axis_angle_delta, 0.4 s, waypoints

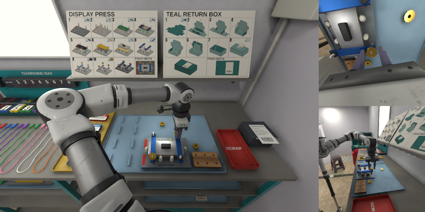R 663 -87 83, 0 0 -100, 100 10 0, 38. Base. Head 0 38. Camera 257 0 562, 79 0 -62, 0 -100 0

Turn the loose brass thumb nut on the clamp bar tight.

position: -0.1 -0.1 0.0; rotation: -0.01 0.01 1.00 2.4; gripper: 1.8
base: 0.0 0.0 0.0
